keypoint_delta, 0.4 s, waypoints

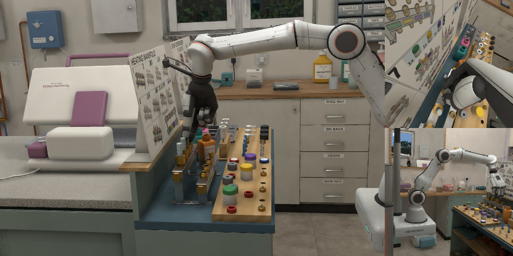R -40 399 1460, -26 92 -30, 15 35 93, 13, tips 20 51 176, 33 82 177, 9 87 179, -15 61 79, -31 59 72. Base. Camera 1435, -1 25 97, 100 5 0

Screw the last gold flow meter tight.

R477499513562500482531497470t500501500i499497499m500500500r501500500l500500500 B500500500
